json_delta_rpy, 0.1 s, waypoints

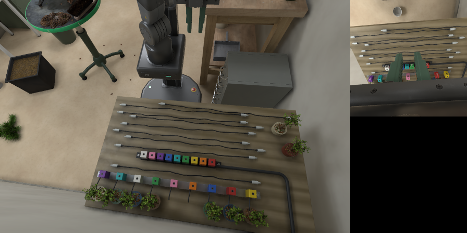R 345 204 384, 10 0 -99, 0 100 0, 20. Base. Camera 784 221 740, -40 -11 -91, -11 99 -7

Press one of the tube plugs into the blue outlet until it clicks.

{"arm": {"position": {"x": -0.4, "y": 0.2, "z": -38.3}}, "base": {"forward": 0.5, "left": 0.3, "turn_left": -0.1}}
